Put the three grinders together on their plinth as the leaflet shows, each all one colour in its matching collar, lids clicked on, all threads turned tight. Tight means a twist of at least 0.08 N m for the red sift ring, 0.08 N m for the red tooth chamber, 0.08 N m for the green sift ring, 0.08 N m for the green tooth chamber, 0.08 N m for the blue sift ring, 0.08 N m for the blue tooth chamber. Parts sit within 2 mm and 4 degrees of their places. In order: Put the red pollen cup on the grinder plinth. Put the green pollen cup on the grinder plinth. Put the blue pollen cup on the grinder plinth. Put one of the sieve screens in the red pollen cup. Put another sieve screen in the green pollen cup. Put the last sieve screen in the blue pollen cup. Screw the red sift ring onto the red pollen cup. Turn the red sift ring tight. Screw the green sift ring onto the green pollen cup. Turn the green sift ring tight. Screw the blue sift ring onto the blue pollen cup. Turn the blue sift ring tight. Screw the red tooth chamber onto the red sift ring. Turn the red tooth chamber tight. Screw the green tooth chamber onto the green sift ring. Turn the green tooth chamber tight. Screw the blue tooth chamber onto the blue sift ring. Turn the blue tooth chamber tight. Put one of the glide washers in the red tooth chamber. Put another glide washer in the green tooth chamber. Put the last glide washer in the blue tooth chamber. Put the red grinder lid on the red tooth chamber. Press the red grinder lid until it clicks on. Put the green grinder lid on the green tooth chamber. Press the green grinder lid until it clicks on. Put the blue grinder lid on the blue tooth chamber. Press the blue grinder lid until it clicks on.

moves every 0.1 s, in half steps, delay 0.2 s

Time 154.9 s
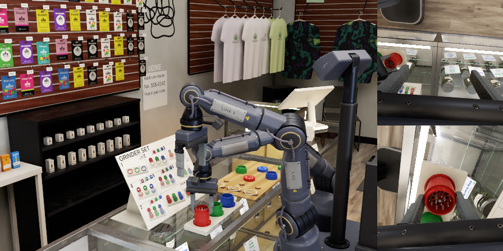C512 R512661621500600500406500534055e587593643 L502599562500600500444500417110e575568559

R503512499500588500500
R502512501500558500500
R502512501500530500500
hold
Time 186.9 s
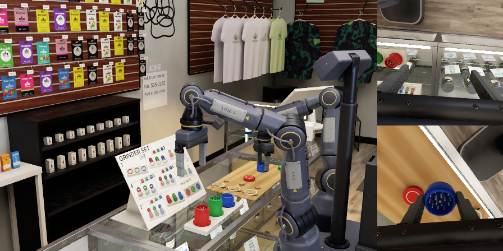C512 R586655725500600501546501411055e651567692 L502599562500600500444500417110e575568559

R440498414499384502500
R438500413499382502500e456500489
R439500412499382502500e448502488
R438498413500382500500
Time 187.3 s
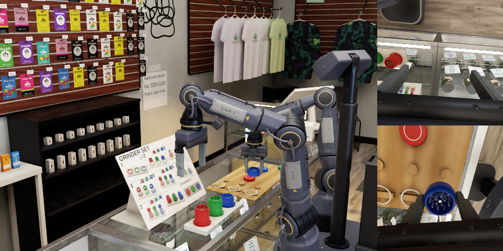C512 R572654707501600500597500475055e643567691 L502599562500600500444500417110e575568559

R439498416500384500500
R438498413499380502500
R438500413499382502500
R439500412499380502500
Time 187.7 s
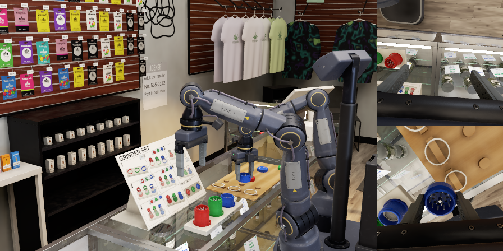C512 R559654689501600501583499556055e632567689 L502599562500600500444500417110e575568559

R440500414500382500500
R449504428500400500500
R462508446498424499500e445528515
R476510463497446501500e451538545
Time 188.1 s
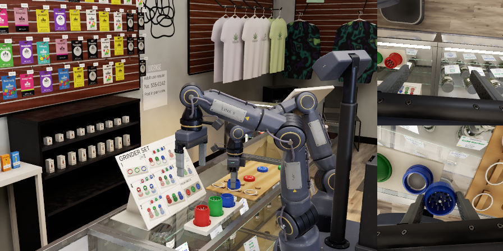C512 R546655671500600501513499599055e618571688 L502599562500600500444500417110e575568559

R488508483499470502500e469530545
R496504494e484518523
hold
R503500499500500500500
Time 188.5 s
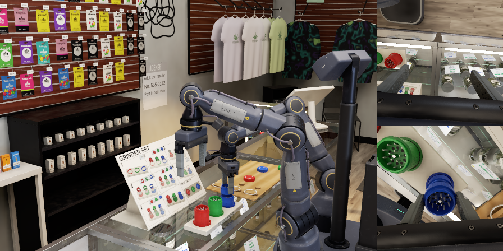C512 R539657663500600500471500596055e609577694 L502599562500600500444500417110e575568559

hold
hold
hold
hold
R504498502
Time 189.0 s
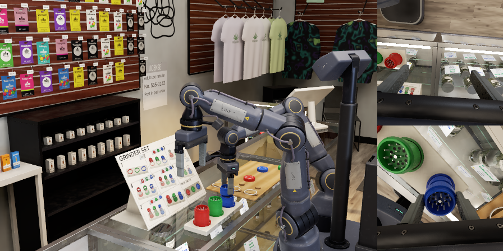C512 R539657663500600500470500595055e608578694 L502599562500600500444500417110e575568559

R505498503
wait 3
R502504501
R502508501
R504512502
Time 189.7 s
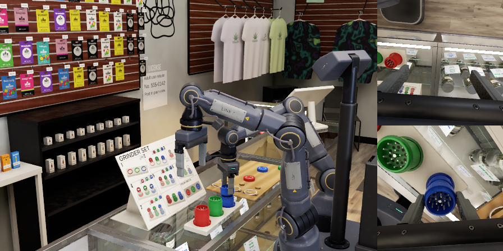C512 R540657663500600500470500595055e608578694 L502599562500600500444500417110e575568559

R504512500
R504510500
R502508501
R502508501
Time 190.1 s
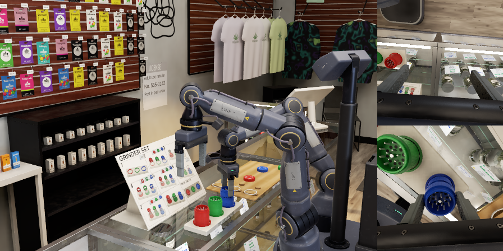C512 R540660663500600500470500595055e608578695 L502599562500600500444500417110e575568559

R502508501
hold
hold
R502506501500526500500
R502506501500556500500
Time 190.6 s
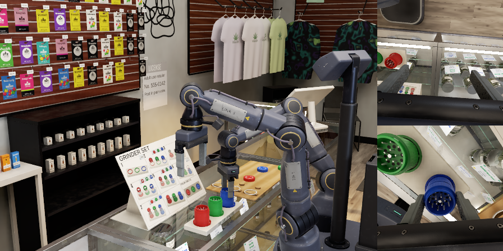C512 R540661663500600500470500595055e607578695 L502599562500600500444500417110e575568559

R503506499499586502500
R504506500499606502500
R504506500500616500500
R504506500500620500500
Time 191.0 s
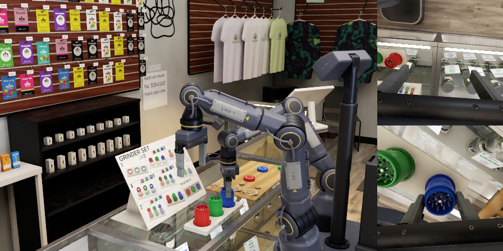C512 R540661663500600500505500600055e608577693 L502599562500600500444500417110e575568559

R504506500500622500500
R504506502500622500500
R504506502500620500500e503488463
R504506502500622500500
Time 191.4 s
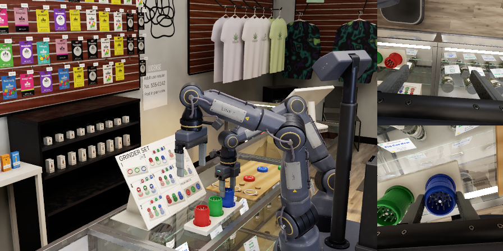C512 R540661663500600500577500564055e609575687 L502599562500600500444500417110e575568559

R504506500500622500500
R504506500500620500500
R504506500500620500500
R506506501500622500500
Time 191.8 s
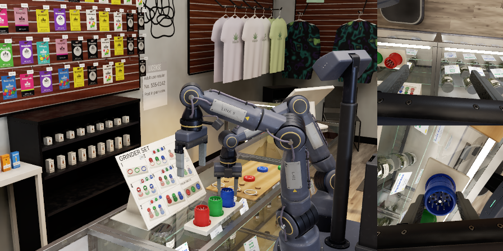C512 R539661663500600500599500485055e610573680 L502599562500600500444500417110e575568559

R506506501500622500500
R506506501500622500500e501496458
R506506501499620497500
R506506501498620499500
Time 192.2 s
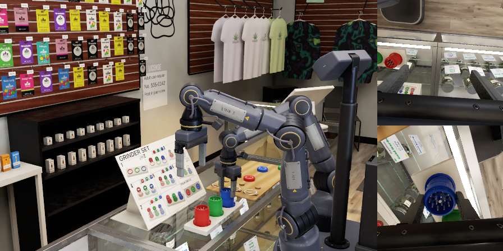C512 R539661663499600500554500416055e611571674 L502599562500600500444500417110e575568559

R506506501500620500500
R506506501501622498500
R504506500499620497500
R504506500498622499500e497506452
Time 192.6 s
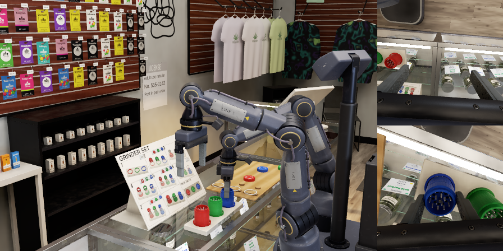C512 R539661663499600500473500404055e612571666 L502599562500600500444500417110e575568559

R506506501500622500500
R504506500500622500500
R504506500500622500500
R504506500500622500500
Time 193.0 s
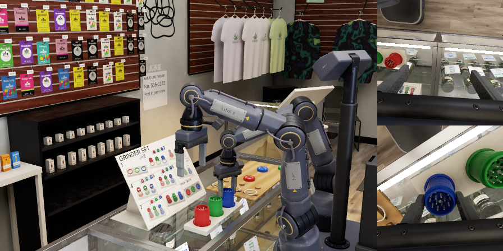C512 R539661663500600500410500456055e612571658 L502599562500600500444500417110e575568559

R504506500500622500500
R504506500500620500500
R504506500500622500500e493520443
R504506500500620500500
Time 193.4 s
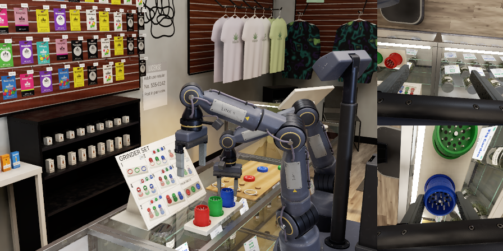C512 R540661663500600500408500538055e611573649 L502599562500600500444500417110e575568559

R504506500500602500500
R504506500500578500500
R504506500500544500500
hold
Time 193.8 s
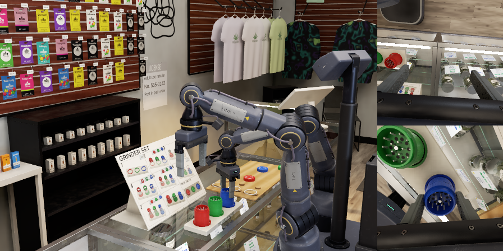C512 R540661663500600500463500593055e610577639 L502599562500600500444500417110e575568559

hold
hold
R504504500500500500516
R504500500
hold
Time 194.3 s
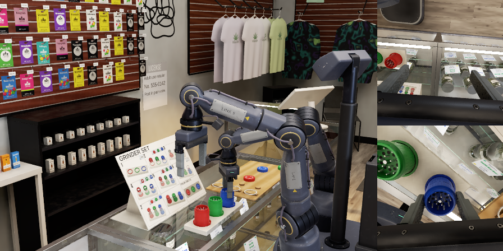C512 R540661663500600500481500598055e610578637 L502599562500600500444500417110e575568559

R503500499500496500500
R502498501500474500500
R502498501500446500500
R504498502499418502500
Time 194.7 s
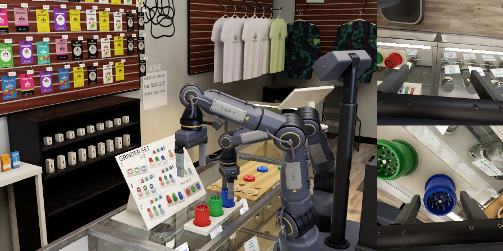C512 R540661663500600500480500598071e610578636 L502599562500600500444500417110e575568559

R504498500499396502500
R502498501500382500500
R502498501500380500500e501488543
R502498501500382500500
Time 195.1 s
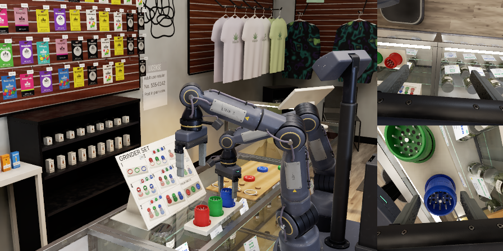C512 R540661663500600500433500574071e611575643 L502599562500600500444500417110e575568559

R503500499500380500500
R503498499500382500500
R502498501500380500500
R502498501500382500500
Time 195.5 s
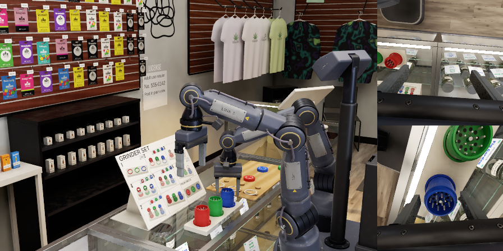C512 R540661663500600500400500499071e612572653 L502599562500600500444500417110e575568559

R504500502500380500500
R504500500500380500500
R504498500500380500500e498500535
R503498499500382500500
